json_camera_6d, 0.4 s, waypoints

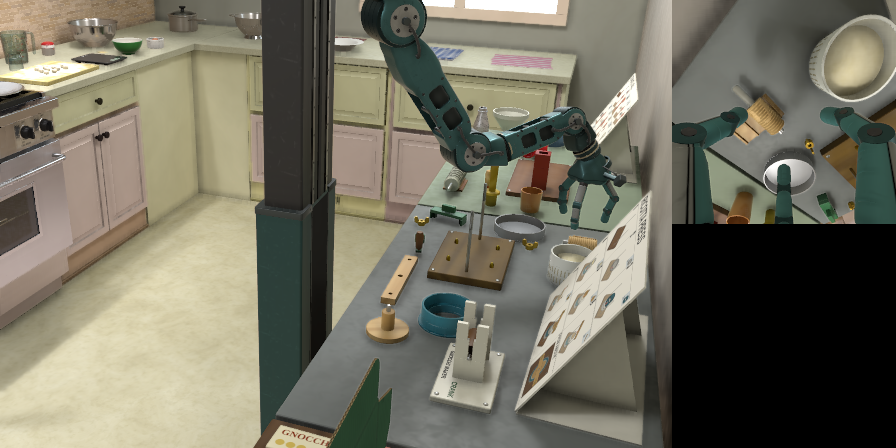R 590 -19 1796, -4 92 38, -100 -5 0, 95, tips 0 -56 152, 48 28 153, -48 28 153. Base. Camera 1658, 2 -92 -40
{"arm": {"position": [0.590, -0.019, 1.796], "rotation": [-0.022, 0.383, -0.924, -0.999, -0.049, 0.003], "gripper": 0.095, "thumb": [0.000, -0.056, 0.152], "index": [0.048, 0.028, 0.153], "middle": [-0.048, 0.028, 0.153]}, "base": [0.000, 0.000, 0.000]}

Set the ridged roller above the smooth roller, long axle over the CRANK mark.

{"arm": {"position": [0.623, -0.001, 1.853], "rotation": [0.175, 0.394, -0.902, -0.984, 0.049, -0.170], "gripper": 0.096, "thumb": [0.000, -0.057, 0.152], "index": [0.048, 0.028, 0.153], "middle": [-0.048, 0.028, 0.153]}, "base": [0.000, 0.000, 0.000]}
